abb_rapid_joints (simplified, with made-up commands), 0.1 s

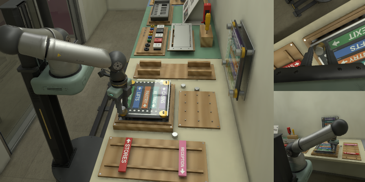R joints 94 63 79 122 -71 67 -136, 379 -255 77, 0 0 -100, 38 92 0, 33. Torso joints 539. Base. Camera 608 -1093 786, -15 79 -59, 99 14 -7
MoveAbsJ [94.3,62.8,78.8,121.9,-71.1,66.9,-136.3], v10, fine, tool0;
g_MoveTo 32.7;
Set_torso [538.9];
Set_base [0.0,0.0,0.0];

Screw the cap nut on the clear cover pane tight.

MoveAbsJ [94.3,62.7,78.8,121.9,-71.0,66.9,-136.2], v10, fine, tool0;
Set_base [0.0,0.1,0.0];
